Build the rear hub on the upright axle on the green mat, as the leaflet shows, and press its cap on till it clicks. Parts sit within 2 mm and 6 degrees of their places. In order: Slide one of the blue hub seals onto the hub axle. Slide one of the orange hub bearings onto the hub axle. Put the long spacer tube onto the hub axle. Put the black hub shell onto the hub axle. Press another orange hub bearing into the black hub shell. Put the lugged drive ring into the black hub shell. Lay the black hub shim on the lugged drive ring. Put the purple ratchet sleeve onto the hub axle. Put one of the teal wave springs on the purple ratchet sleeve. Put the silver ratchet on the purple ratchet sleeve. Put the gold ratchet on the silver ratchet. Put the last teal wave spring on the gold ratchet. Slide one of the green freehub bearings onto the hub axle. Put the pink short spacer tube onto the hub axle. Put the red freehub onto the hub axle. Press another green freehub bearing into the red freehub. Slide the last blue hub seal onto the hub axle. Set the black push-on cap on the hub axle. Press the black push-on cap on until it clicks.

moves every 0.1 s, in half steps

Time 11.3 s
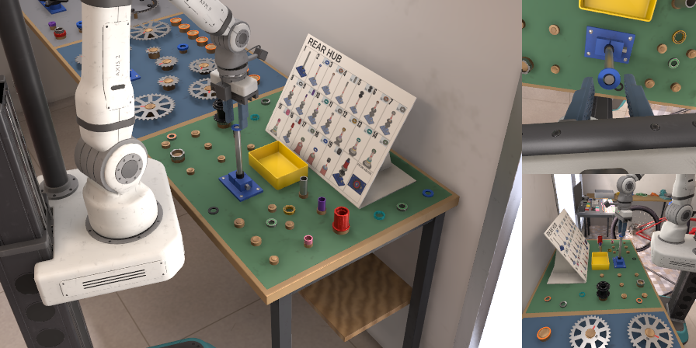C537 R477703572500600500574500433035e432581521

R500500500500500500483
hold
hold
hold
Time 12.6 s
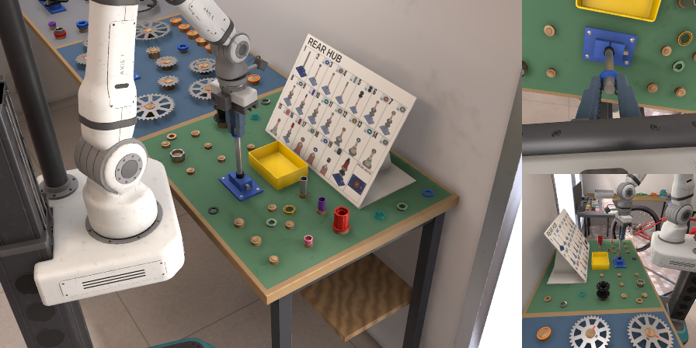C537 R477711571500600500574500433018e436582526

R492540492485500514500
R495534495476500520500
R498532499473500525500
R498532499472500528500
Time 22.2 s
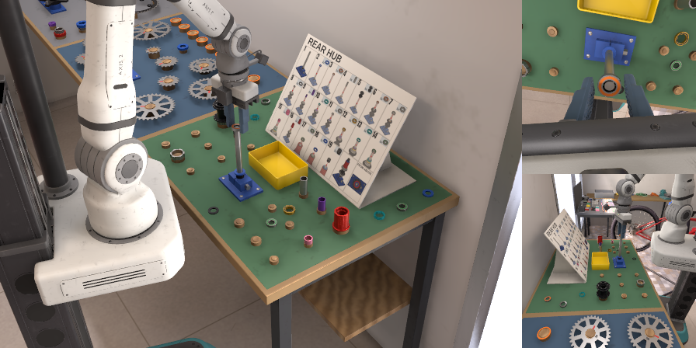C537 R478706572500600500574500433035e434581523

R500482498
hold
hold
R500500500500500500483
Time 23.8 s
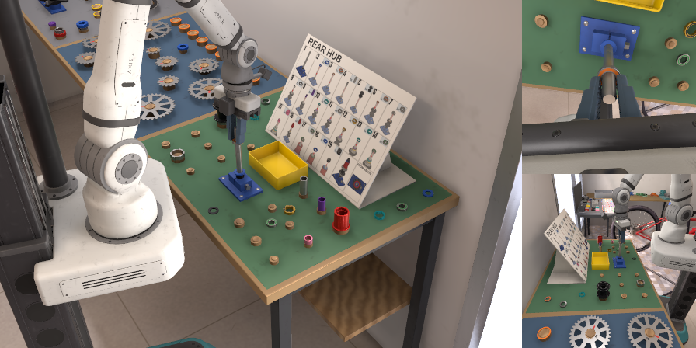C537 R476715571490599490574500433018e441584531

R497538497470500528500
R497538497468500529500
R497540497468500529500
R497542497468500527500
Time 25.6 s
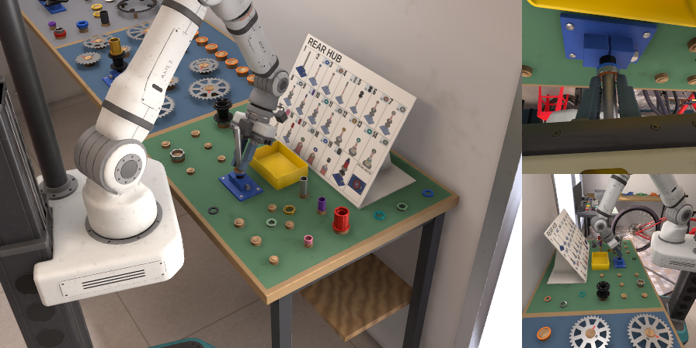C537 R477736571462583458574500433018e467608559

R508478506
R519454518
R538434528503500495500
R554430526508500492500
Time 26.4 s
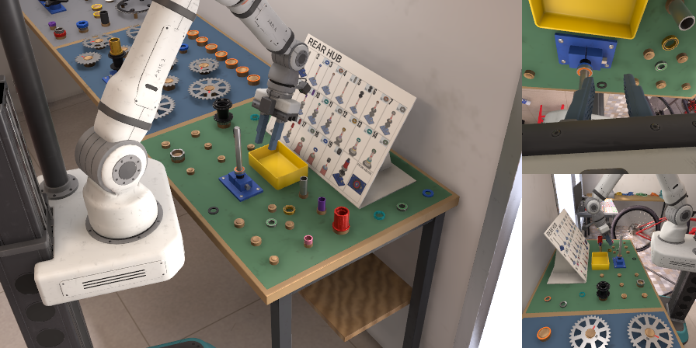C537 R496721573474592472574500433034e464599547

R574524457529500474500
R572526459529500474500
R567528463527500475500
R560530466523500478500
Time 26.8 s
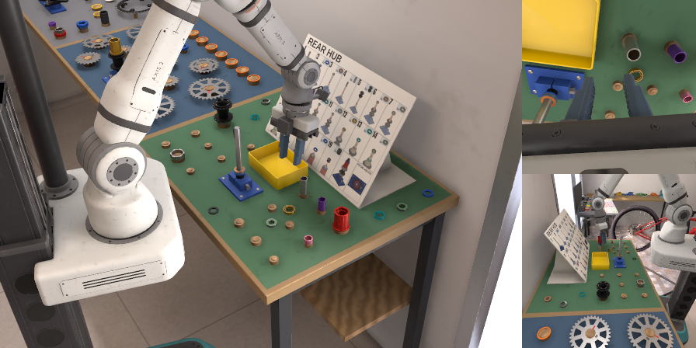C537 R511727564491599491574501433034e467596537

R542528477516500483500
R524524488510500489500
R509514496504500493500
hold
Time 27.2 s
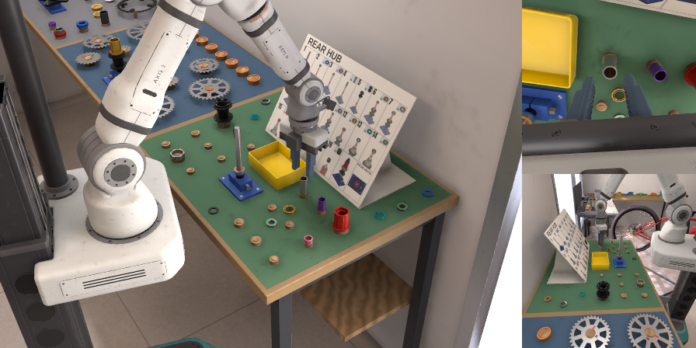C537 R517731561499600500574500433034e470597534

hold
hold
R500506502
R500514502
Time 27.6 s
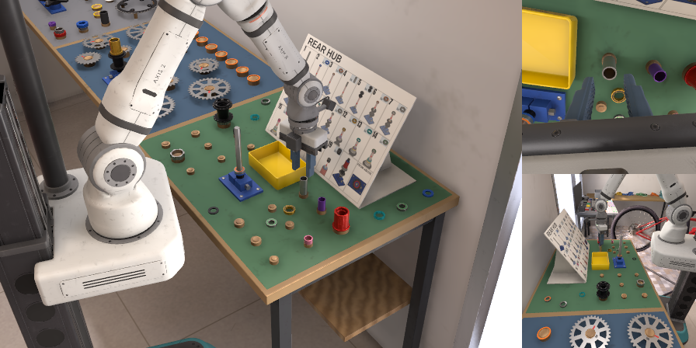C537 R517732561500600500574500432034e470597534

R502524501
R502530501
R502526501
R500520502
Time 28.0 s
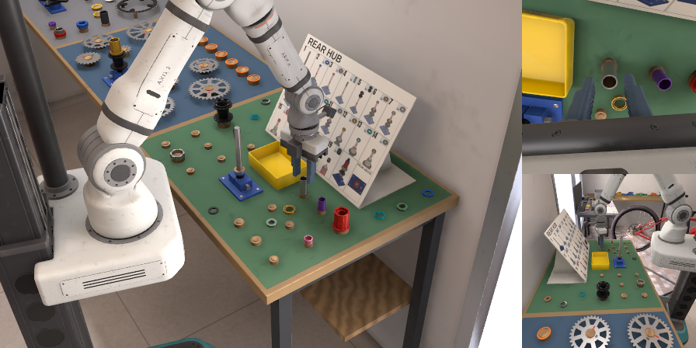C537 R518737561500600500574500432034e473600536

R500510500
hold
hold
R500500500500500502480
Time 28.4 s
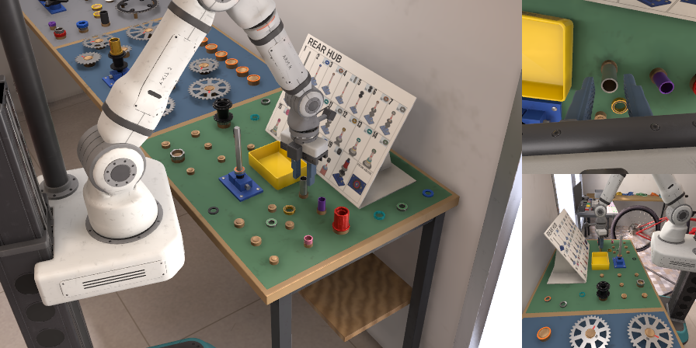C537 R518739561500600500574500432034e474601537

hold
R500500500500500500500
hold
hold
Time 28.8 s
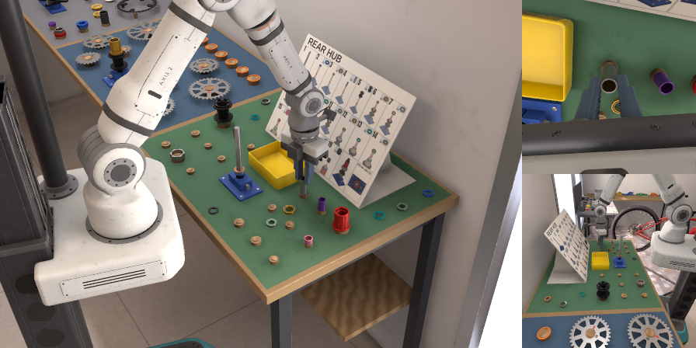C537 R518739561500600500574500432019e474601537

hold
R500496500
R500484500
R496466501
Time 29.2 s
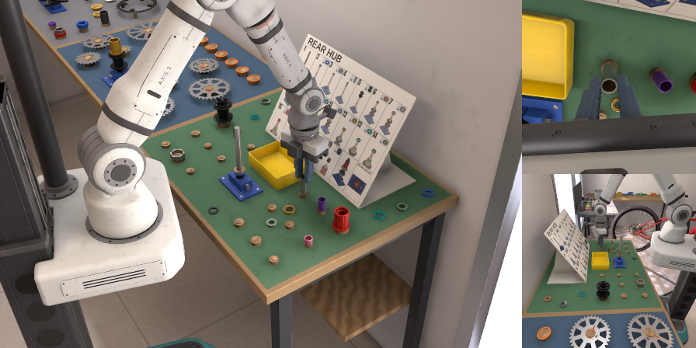C537 R518737561500600500574500432018e474600536

R479442505
R459420510
R442410515
R435408519
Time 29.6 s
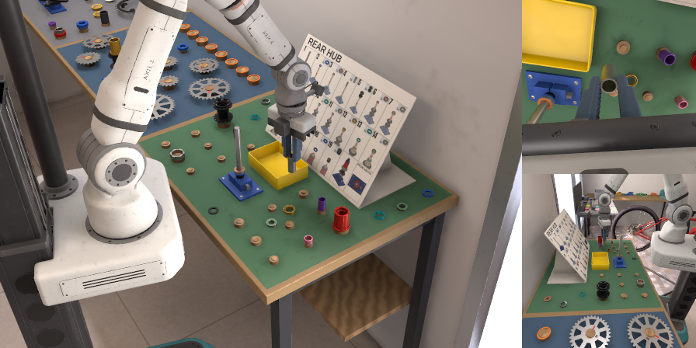C537 R509720564500600500574500432018e460591532

R433408519
R432408517
R430408518
R427414520
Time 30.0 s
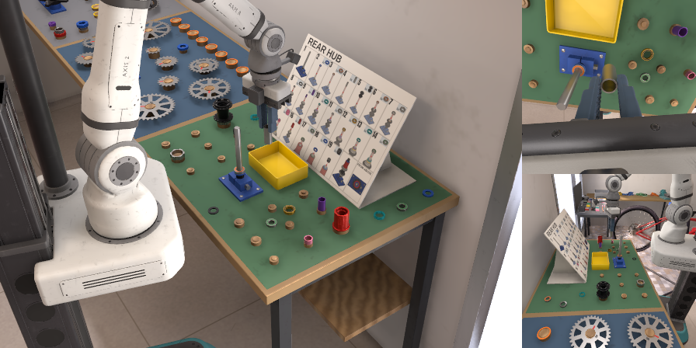C537 R496703567500600500574500432018e441583524

R419432522
R417454523
R433478519
R454496514
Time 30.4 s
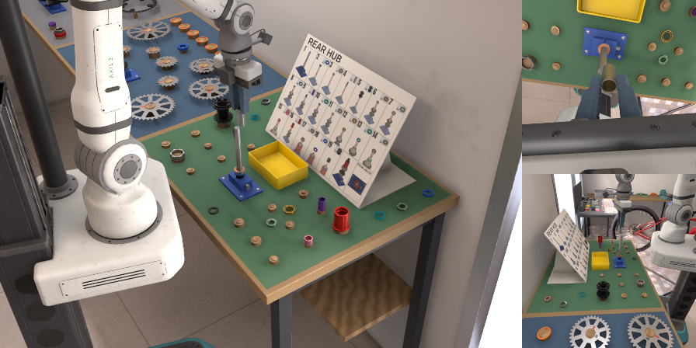C537 R479693571500600500574500433018e428580517

R477504508
hold
hold
hold
R500508500
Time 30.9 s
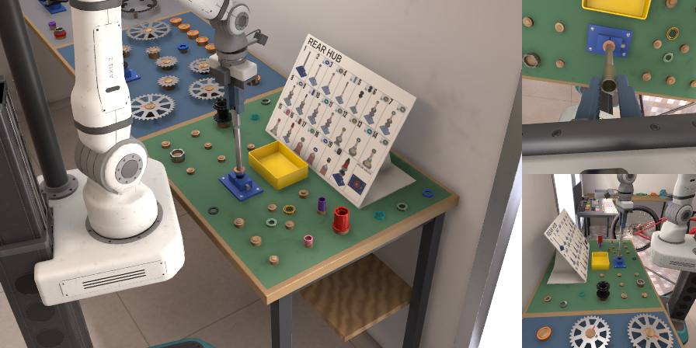C537 R477693572500600500574500432018e427580516

R500518500
R500530500
R500538502
R500554500
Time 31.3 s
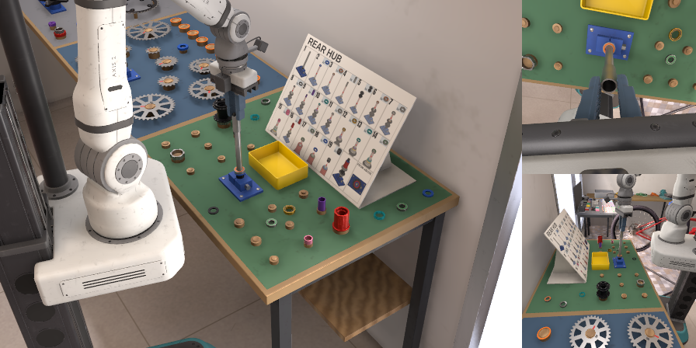C537 R477699572500600500574500432018e430580519

R500570500
R500580500
R500580500
R500576500
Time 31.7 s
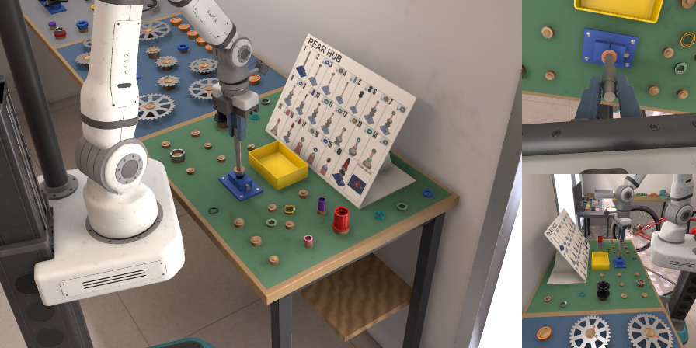C537 R478715572500600500574500432019e439583529

R500568500
R500552500
R498532500
R498516500
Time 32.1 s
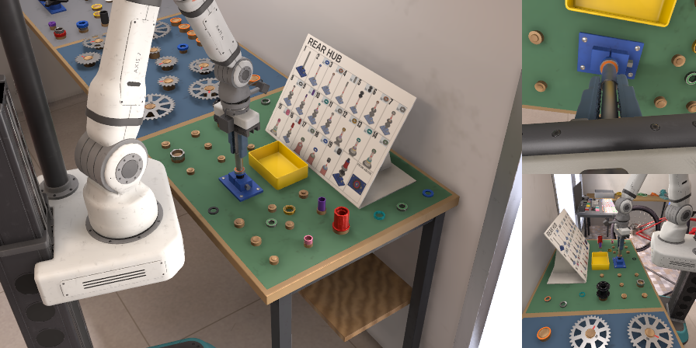C537 R478725572500600500574500432018e446587536

hold
hold
hold
R500498500500498500514
hold
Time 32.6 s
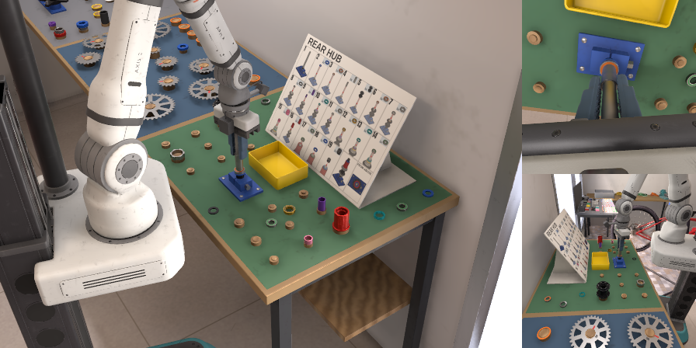C537 R478727572500600500574500433019e446587537

hold
hold
hold
hold
R500492500500500500540
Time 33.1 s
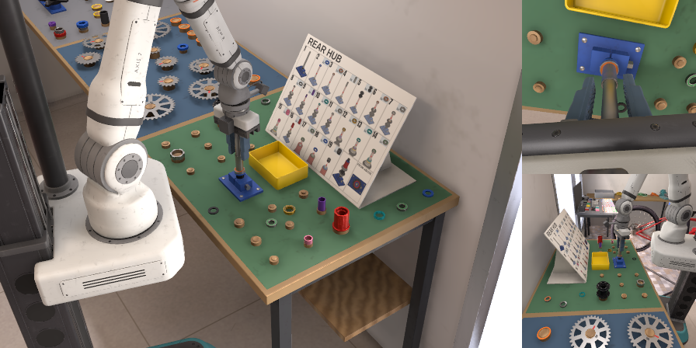C537 R478726572500600500574500433032e446587537

R500480502
R507474513
R518478531
R520486557
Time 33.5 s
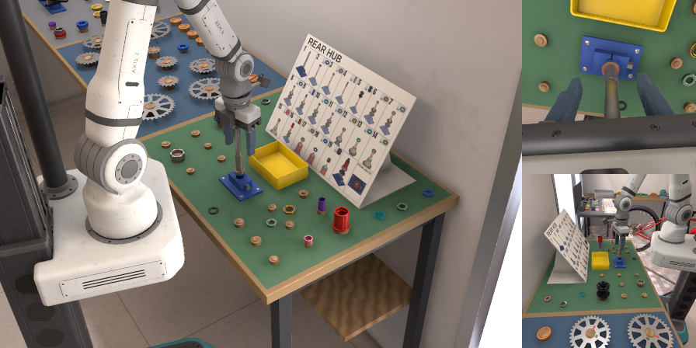C537 R479722575500600500574500433068e445586536

R508494582
R492498601
R480500608
R473500608
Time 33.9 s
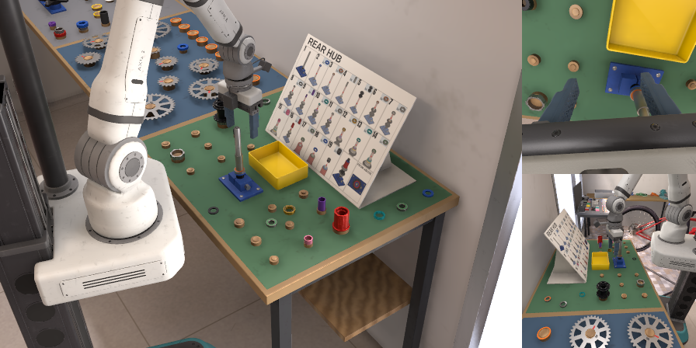C537 R479721594500600499574499433072e446590546

R471500606
R469500607502502500500
R467500605
R465502606
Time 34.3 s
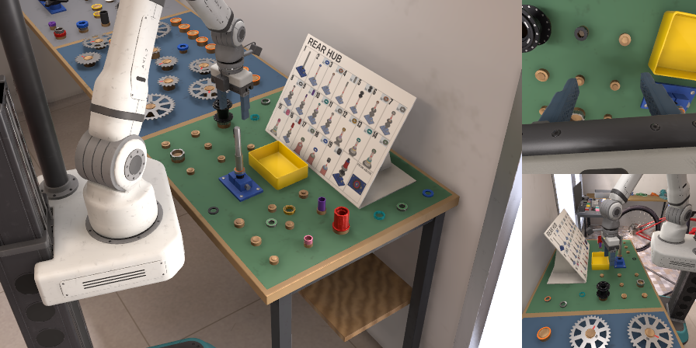C537 R472722616500600499574499432072e444596558

R465504606
R468508601
R469512597
R474516577
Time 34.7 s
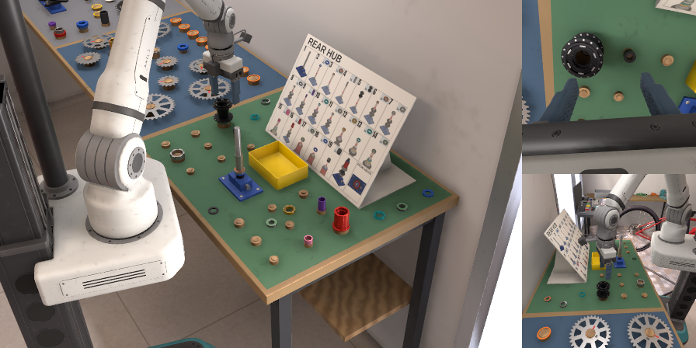C537 R465723638500600499574499432072e442604570

R484518549
R493514522
R498508507
hold
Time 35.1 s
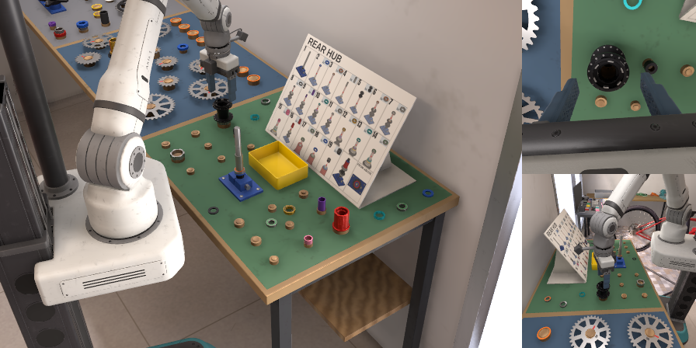C537 R462726644500600500574500432072e441609575

R500500500
hold
hold
R500508500
R500518498
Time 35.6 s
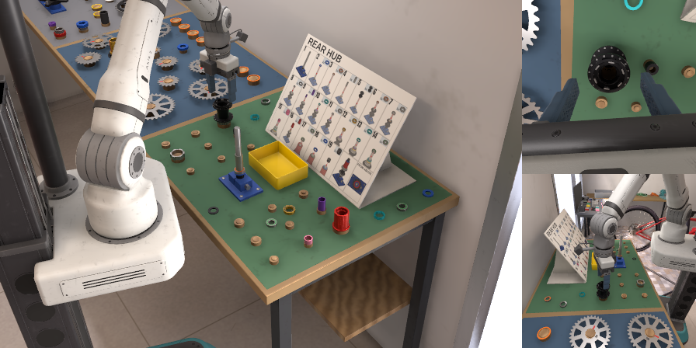C537 R462727645500600500574500432072e441609575

R500528498
R500532498
R498530500
R498522500
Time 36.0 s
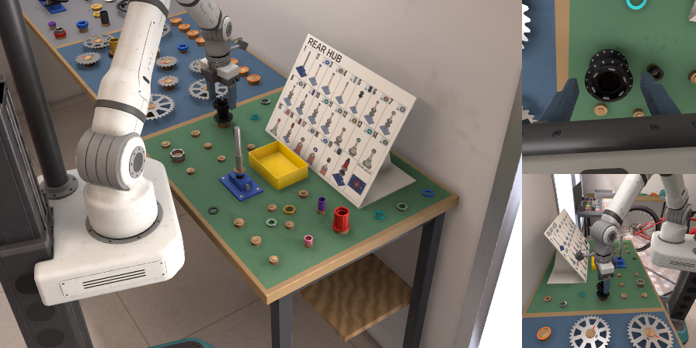C537 R462733644500600500574500432072e442612578

R500512500
hold
hold
R500500500500500500473
hold
